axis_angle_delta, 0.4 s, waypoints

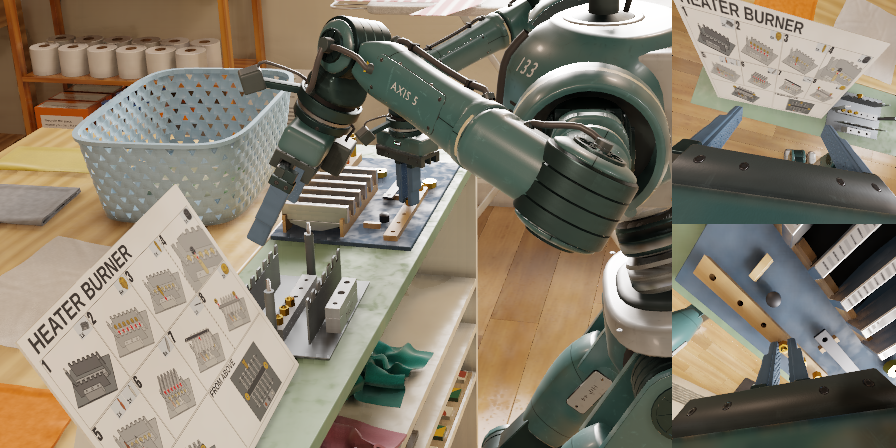R 336 -384 35, -1 0 -100, 79 -61 -1, 12. L 386 336 314, 47 -3 -88, -7 -100 -1, 110. Base. Camera 88 1441 792, 19 -90 -40, -98 -18 -5

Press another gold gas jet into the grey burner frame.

right position: 1.2 3.8 4.8; rotation: 0.17 -0.52 0.84 0.2; gripper: 0.0
left position: 0.0 0.0 0.0
